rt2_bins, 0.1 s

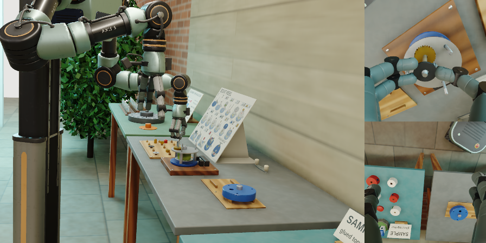R 382 -370 349, 3 0 -100, -50 87 -1, 126, tips 0 -75 146, 12 74 147, -12 74 147. L 356 304 131, 3 1 -100, 21 98 1, 22, tips 0 21 129, 12 -17 130, -12 -18 130. Base. Camera 617 -1448 519, -14 97 -18, 99 15 7

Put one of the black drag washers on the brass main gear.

0 128 128 128 128 128 128 0 128 128 128 128 128 128 128 128 128 128 128 119 128 128 128 241 128 128 128 128 128 128 128 128 128 128 128 128
